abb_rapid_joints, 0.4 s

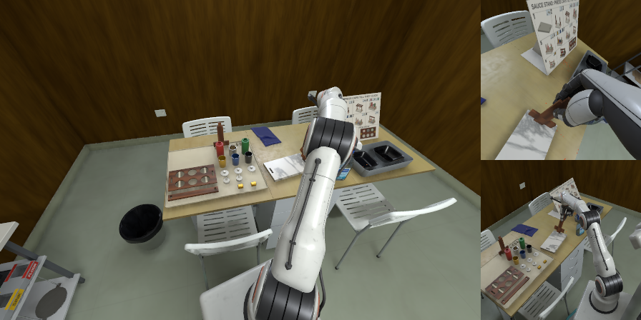R joints 47 47 59 -33 61 39, 586 -587 170, 14 20 -97, -2 -98 -20, 2, tips 22 55 177, 34 79 178, 10 78 178, -14 60 80, -31 60 73. Torso joints 473. Base. Head -24 43. Camera 17 120 794, 66 -29 -69, -40 -91 0
MoveAbsJ [47.0,47.1,59.1,-32.8,60.7,39.1], vmax, fine, tool0;
g_MoveTo 1.8;
Set_thumb [21.9,55.2,176.6];
Set_index [34.0,78.7,177.9];
Set_middle [9.7,77.9,178.2];
Set_ring [-14.1,60.0,79.6];
Set_little [-31.3,59.9,72.6];
Set_torso [472.9];
Set_base [0.0,0.0,0.0];
Set_head [-23.9,43.5];

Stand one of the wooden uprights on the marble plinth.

MoveAbsJ [47.3,47.9,59.0,-33.1,59.9,37.1], vmax, fine, tool0;
g_MoveTo 0.0;
Set_thumb [25.3,87.1,163.9];
Set_index [30.7,63.9,171.9];
Set_middle [7.8,61.8,170.0];
Set_ring [-14.3,60.3,79.1];
Set_little [-30.8,59.9,72.6];
Set_base [0.0,-0.2,0.0];
Set_head [-24.0,43.5];
